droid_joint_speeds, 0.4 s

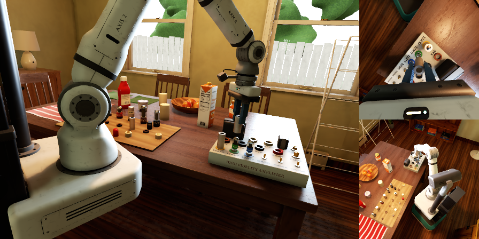R joints 20 22 110 1 49 0, 514 -166 176, -1 1 -100, 36 93 1, 26. Torso joints 437. Base. Camera -117 -536 400, 65 69 -32, 74 -67 6

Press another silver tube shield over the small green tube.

[0.01, 0.03, 0.01, 0.00, -0.04, -0.01, 1.00, 0.000, 0.000, 0.000, 0.000]
